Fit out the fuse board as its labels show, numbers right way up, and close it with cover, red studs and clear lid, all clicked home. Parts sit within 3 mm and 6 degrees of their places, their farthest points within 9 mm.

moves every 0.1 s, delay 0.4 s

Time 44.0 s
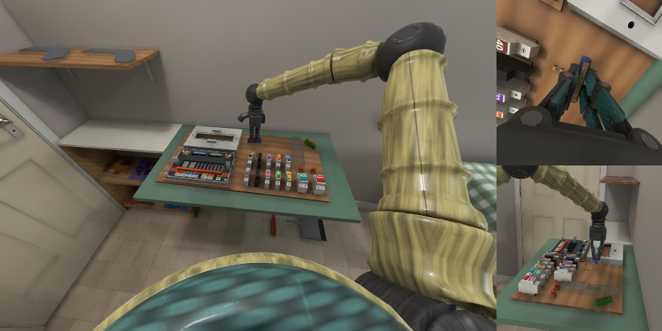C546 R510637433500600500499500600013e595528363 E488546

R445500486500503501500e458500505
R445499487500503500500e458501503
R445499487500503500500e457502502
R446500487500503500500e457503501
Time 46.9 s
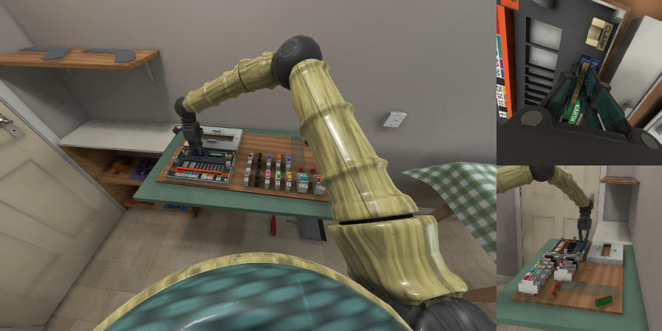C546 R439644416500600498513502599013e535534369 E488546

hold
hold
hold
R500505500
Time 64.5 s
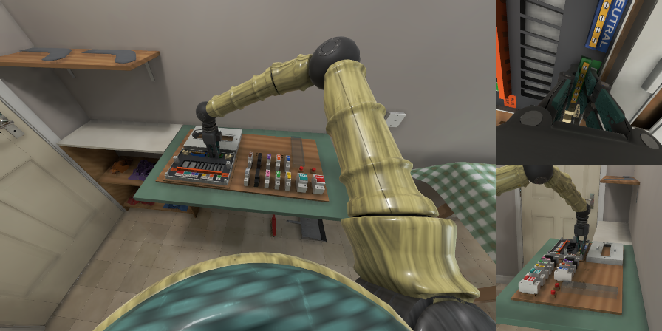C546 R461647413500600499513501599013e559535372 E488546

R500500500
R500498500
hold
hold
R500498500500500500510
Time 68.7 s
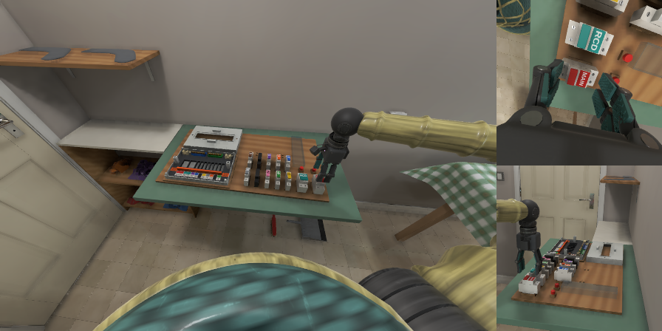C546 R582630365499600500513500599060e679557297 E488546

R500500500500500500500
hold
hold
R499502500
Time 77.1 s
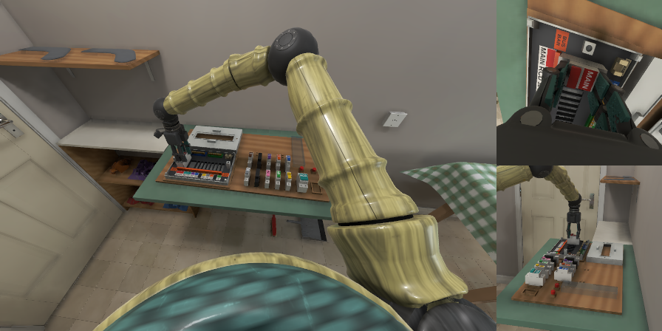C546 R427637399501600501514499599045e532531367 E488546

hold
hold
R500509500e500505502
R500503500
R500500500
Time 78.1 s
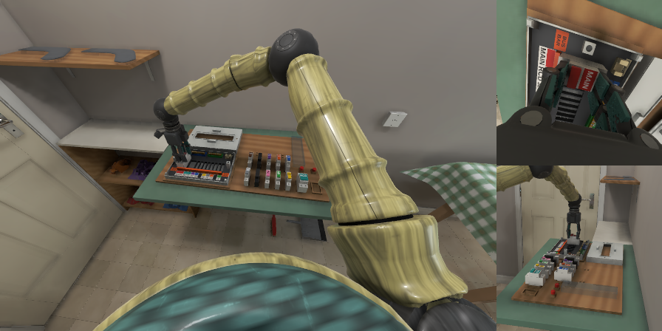C546 R427637399500600501514499599045e532531367 E488546

hold
hold
hold
hold
hold
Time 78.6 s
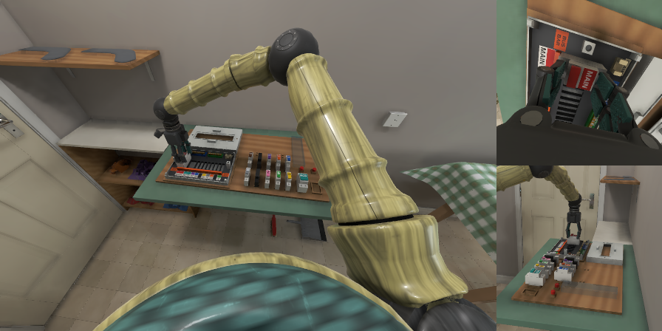C546 R427637399501600501514499599055e532531367 E488546

hold
hold
hold
R500494499
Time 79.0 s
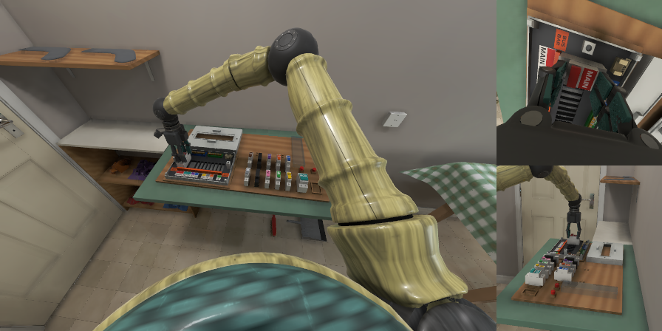C546 R427637399501600501514499599052e532531367 E488546

R502488499
R512482497
R525482494e527484498
R539488490e540483499
R550496488500500500508e547484498
R555500486e550485497
R554500486e550486495
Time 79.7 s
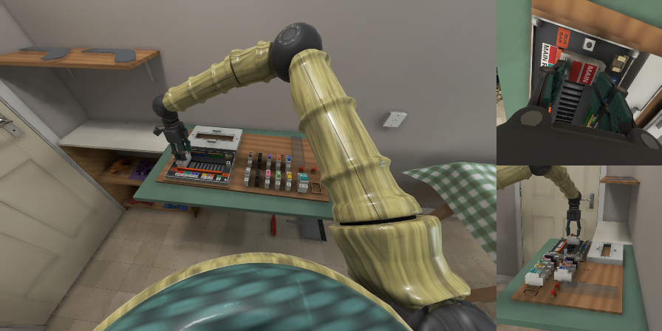C546 R430633399501600501514499599052e535527366 E488546

R555499486499500500500e550487493
R555500486e550490491
R555500486e550492490
R555501486e549493488
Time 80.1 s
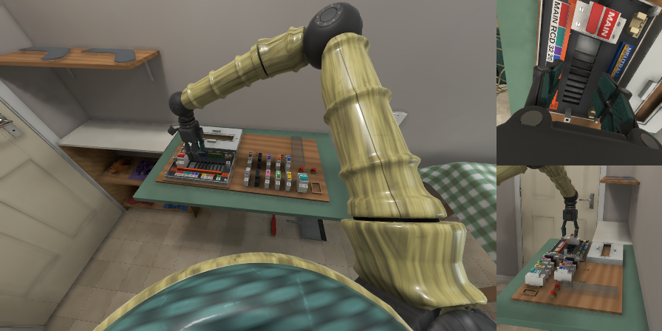C546 R449630394501600501514498599060e553520365 E488546

R554500487e549493486
R555500486e550496485
R554499487e551498483
R555500486e551500480
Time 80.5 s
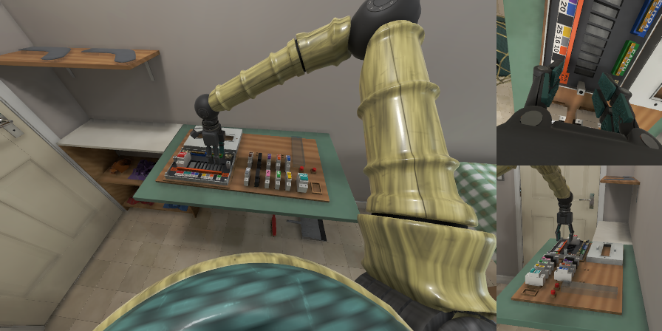C546 R473630389500600501514499599060e575515361 E488546

R555500487499499499500e551501478
R555500486e552503476
R555500487e552506474
R554500487e553508471
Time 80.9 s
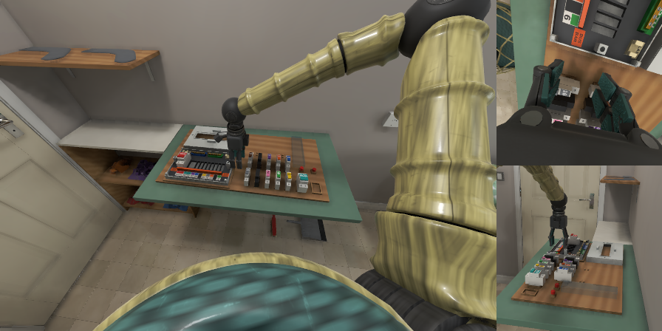C546 R497630383500600501514499599060e598513355 E488546

R554499487e553511468
R555500486e553514465
R555500487e553518462
R554500487e552522460
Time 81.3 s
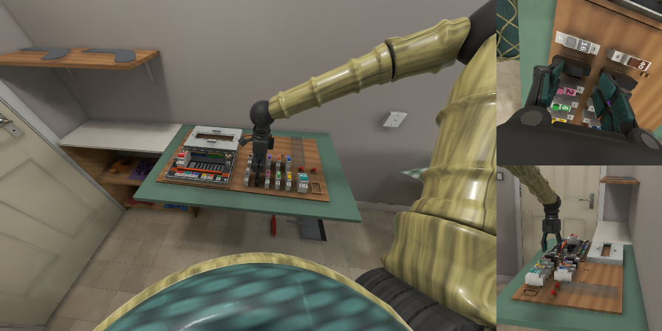C546 R520630377500600500513500599060e621515345 E488546

R552500488
R547500489
R536500491
R524500494e522520479
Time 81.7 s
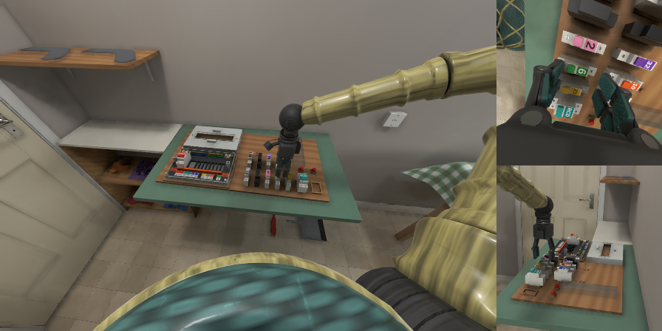C546 R544630372500600501513500599060e644521330 E488546

R512500498e511512490
Re503503498
R500500501
R499500501500500500500
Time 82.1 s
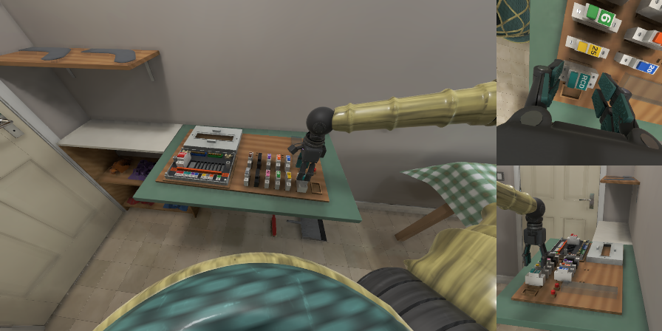C546 R563630367499600500513500599060e663533313 E488546

hold
hold
R501503500
R502507501
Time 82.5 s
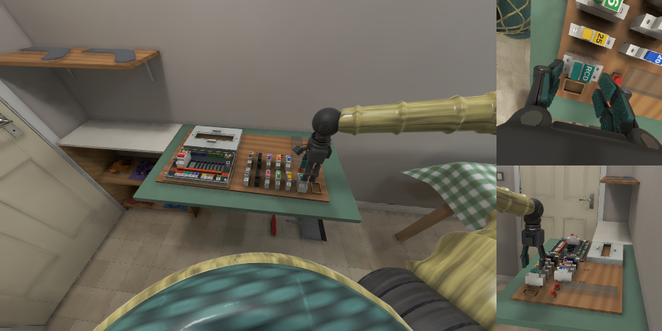C546 R567630367500600500513500599060e666536310 E488546

R502512501
R501516501
R500516500
R500512500
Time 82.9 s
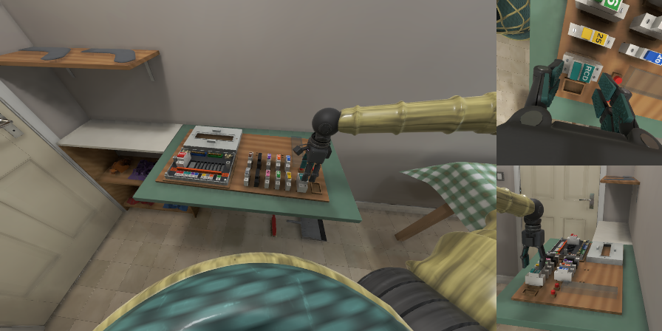C546 R567631367500600500513500599060e667537310 E488546

R500507499
hold
R499500500
R499500500500500500460
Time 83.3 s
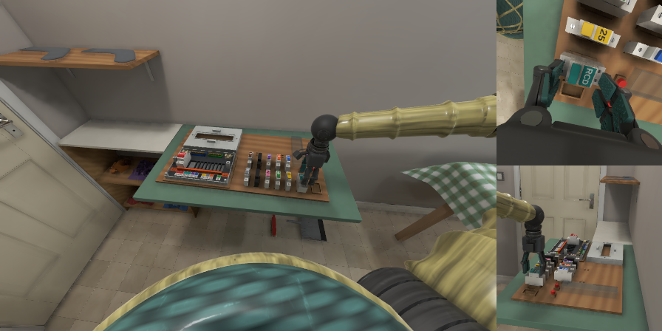C546 R568637367500600500513500599060e666538312 E488546

R499500500500500500460
R500500500500500500460
R500500500500500500460
R500499500500501500490
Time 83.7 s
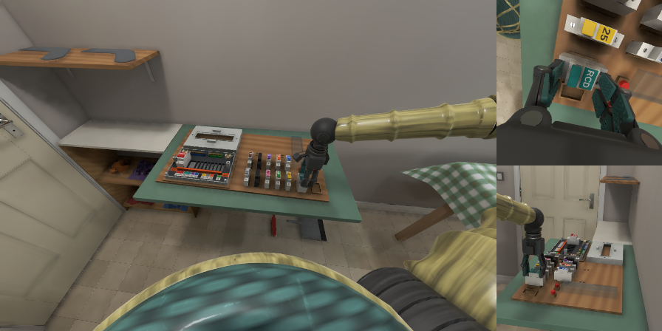C546 R568639367500600500513500599060e666538313 E488546

R500499500500501500490
R499499500500500500490
hold
hold
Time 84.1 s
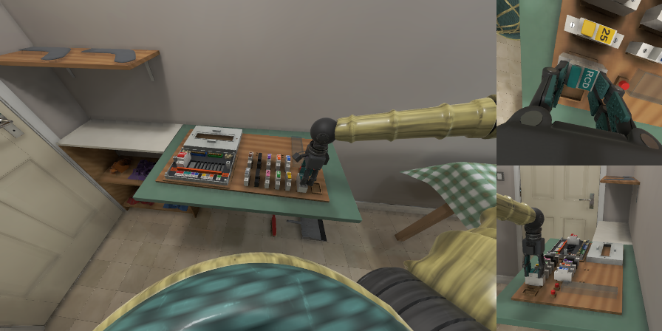C546 R568639367500600500513500599045e666538313 E488546

R500499499
hold
hold
hold
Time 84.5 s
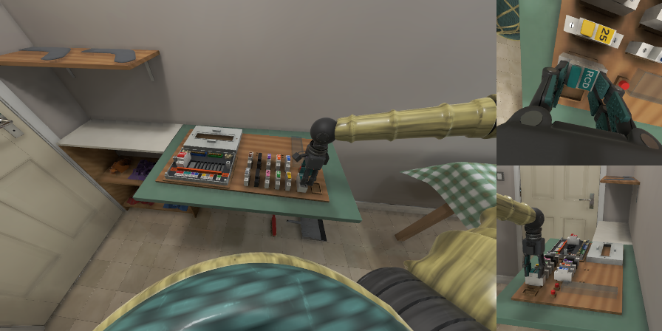C546 R568639367500600500513500599045e666538313 E488546

R499494500
R499486500
R497472500e500493494
R493461501e498488494
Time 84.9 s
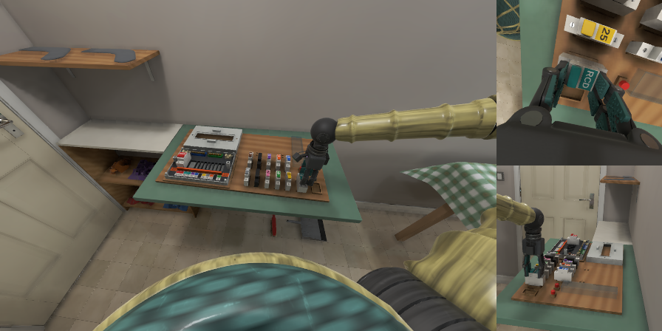C546 R568639367500600500513500599045e666538313 E488546

R482457504e487476503
R470461507e475466514
R457473511e463462527
R449485513e455464535
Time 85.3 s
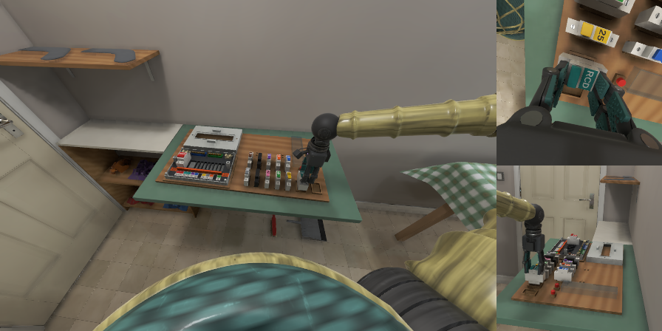C546 R567633367500600500513500599045e666536311 E488546

R447494513500500500500e450470538
R446499513e449476538
R446502513e449482536
R446502514e449485534
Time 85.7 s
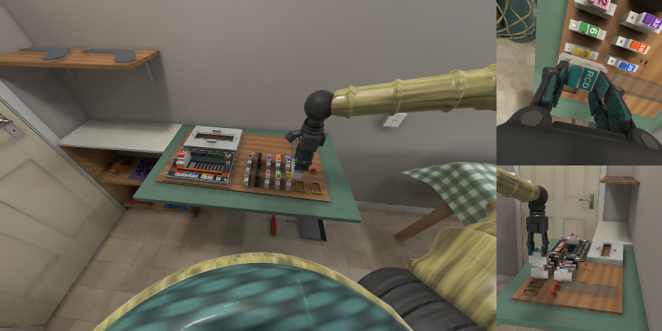C546 R556618370500600500514500599045e656523316 E488546

R446502514e449489531
R446501514e449491528
R446501514e449494526
R446501514e449497525
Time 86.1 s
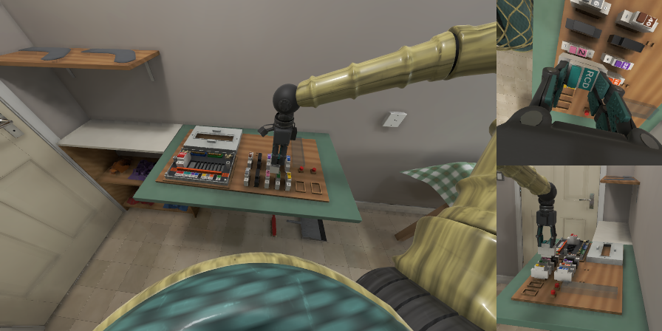C546 R533616375501600500514500599045e634512332 E488546

R446502513e450499523
R446501513e450501521
R446501514e450503519
R447501514e451505517
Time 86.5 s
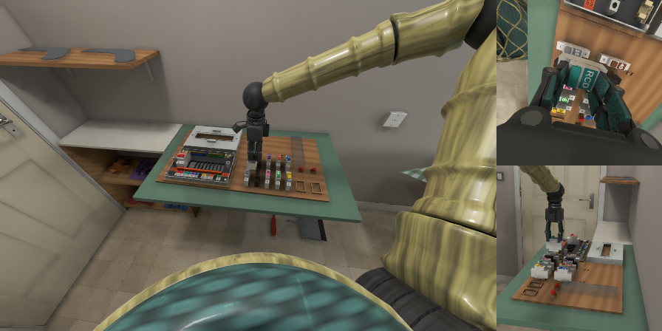C546 R509617381501600500513500599045e611507345 E488546

R446502514e451507515
R447501515e451508513
R447501514e452510512
R446501514e451511510
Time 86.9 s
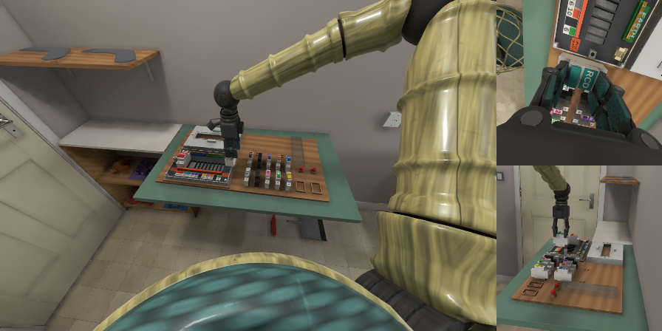C546 R486618386501600499513500599045e588507354 E488546

R447504514e451514509
R451508514e454516508
R464519510e465518508
R478529506
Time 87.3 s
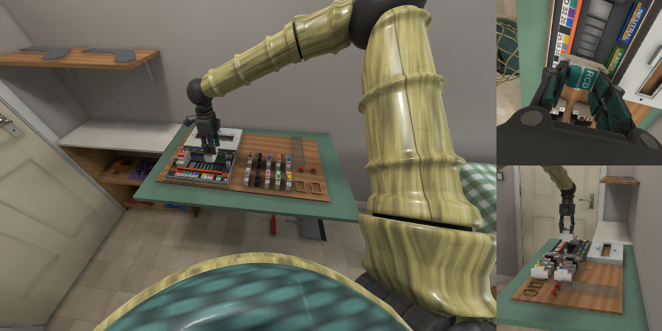C546 R463618392501600499513501599045e567511360 E488546

R487529504
R489521503
R493513501
R498507501
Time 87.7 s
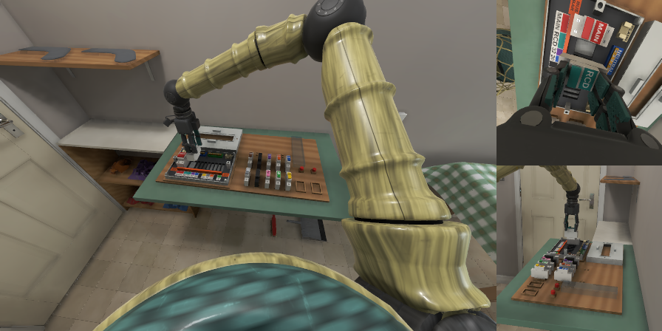C546 R443623397501600499513501599045e547518363 E488546

R501502501
hold
hold
hold
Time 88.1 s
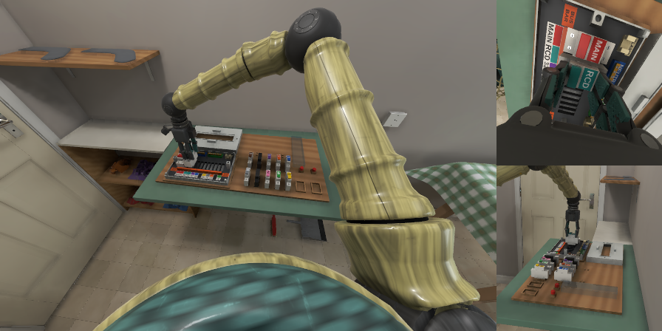C546 R437633398500600500513500599045e541523365 E488546

hold
R498500500
R497500501501500500500
R497500501
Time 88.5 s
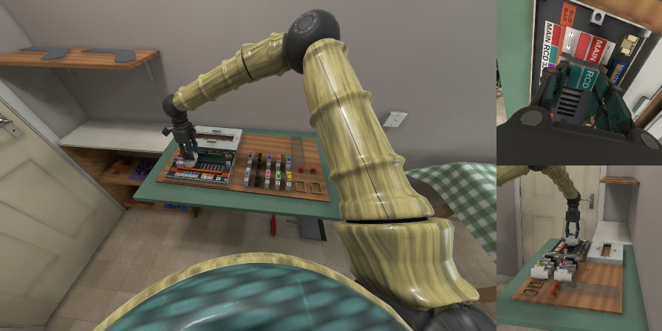C546 R437633398500600500514500599045e540523365 E488546

R499500500
R500502499
R500503499
R499504500
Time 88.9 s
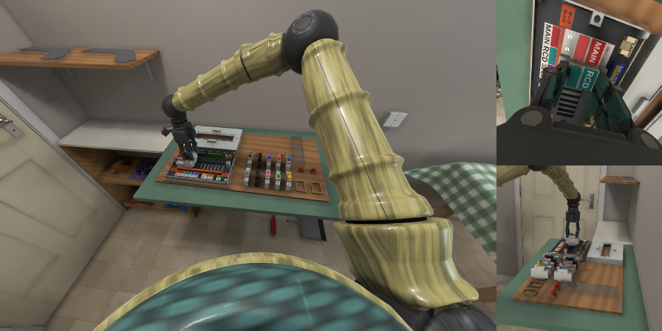C546 R437634398500600501514499599045e540523365 E488546

R500505500
R500506500e500506503
R500506500
hold
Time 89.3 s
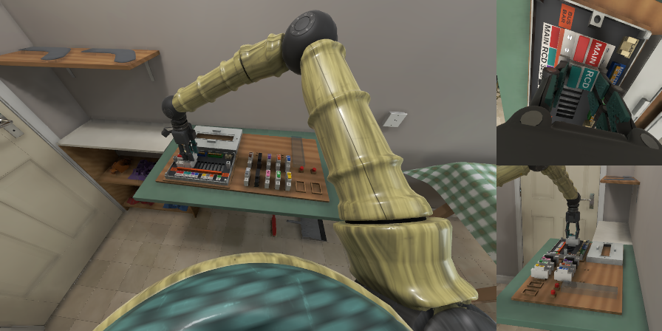C546 R437635398500600501514499599045e539524365 E488546

hold
hold
R500505500
R500509500
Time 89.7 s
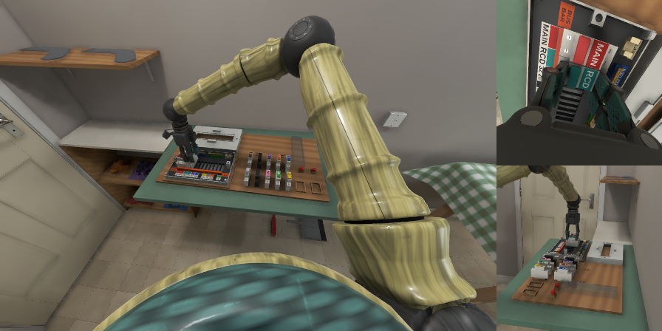C546 R437637398500600500513500599045e539526366 E488546

R500513500
R500516500
hold
hold
R500509500
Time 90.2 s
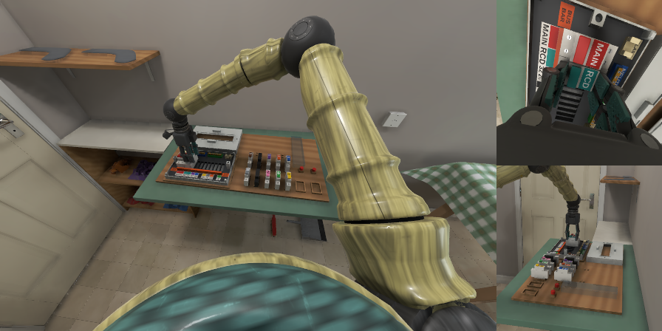C546 R436637399500600501514499599045e539526366 E488546

R500503500
R499500500
R499498500
hold
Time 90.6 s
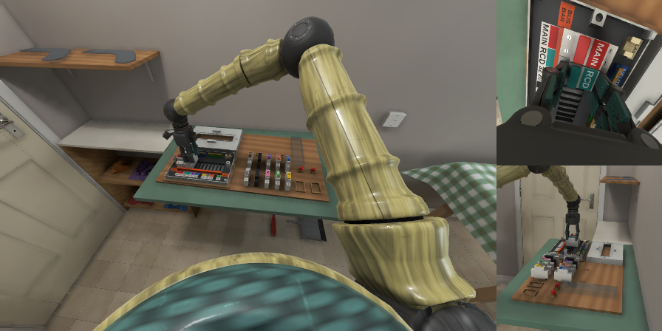C546 R436638399500600501514499599045e538526367 E488546

hold
R499498500500500499510
R499498500500500499507
hold
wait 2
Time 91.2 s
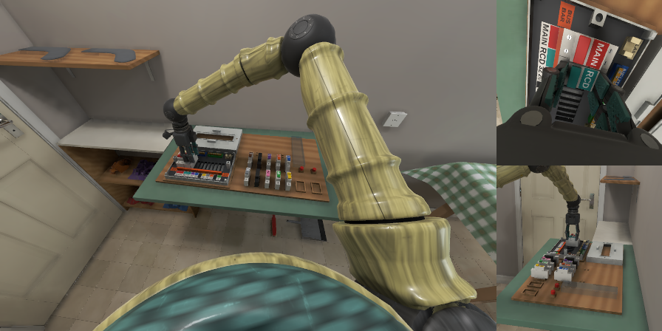C546 R437637398500600501514499599045e539525366 E488546

hold
R500495500
R502489500e506496499
R509483500e512492498
R519481499500500499500e518488497
